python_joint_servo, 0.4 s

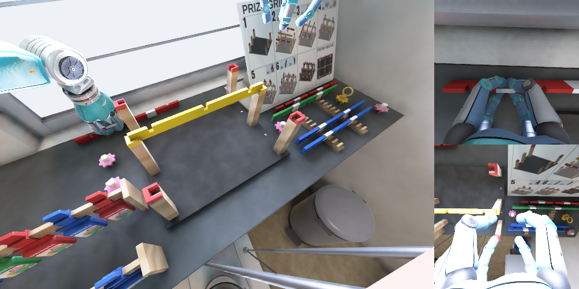R joints 89 65 -96 103 -81 70 -4, 458 -280 1021, -1 1 -100, -55 -84 -1, 48, tips 0 -31 123, 31 0 123, 0 31 123, -30 0 123. L joints 55 17 -67 48 -128 64 13, 558 163 770, 18 6 -98, 84 -53 12, 8, tips 0 8 123, 8 0 122, 0 -14 122, -13 0 123. Torso joints 536. Base. Head -20 54. Camera 145 -25 1121, 55 -20 -81, -34 -94 0
right.servo_j([1.559, 1.140, -1.668, 1.797, -1.407, 1.219, -0.078])
right.gripper.move(0.048)
right.move_thumb(0.000, -0.031, 0.123)
right.move_index(0.031, 0.000, 0.123)
right.move_middle(0.000, 0.031, 0.123)
right.move_ring(-0.030, 0.000, 0.123)
left.servo_j([0.963, 0.302, -1.168, 0.840, -2.228, 1.125, 0.220])
left.gripper.move(0.008)
left.move_thumb(0.000, 0.008, 0.123)
left.move_index(0.008, 0.000, 0.122)
left.move_middle(0.000, -0.014, 0.122)
left.move_ring(-0.013, 0.000, 0.123)
torso.move(0.536)
base.move(0.000, 0.000, 0.000)
head.move(-0.350, 0.941)

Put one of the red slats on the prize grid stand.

right.gripper.move(0.049)
right.move_index(0.030, 0.000, 0.123)
left.servo_j([1.005, 0.401, -1.150, 1.046, -2.203, 1.254, 0.294])
left.gripper.move(0.000)
left.move_thumb(0.000, -0.011, 0.110)
left.move_index(-0.016, 0.000, 0.103)
left.move_middle(0.000, 0.014, 0.104)
left.move_ring(0.016, 0.000, 0.103)
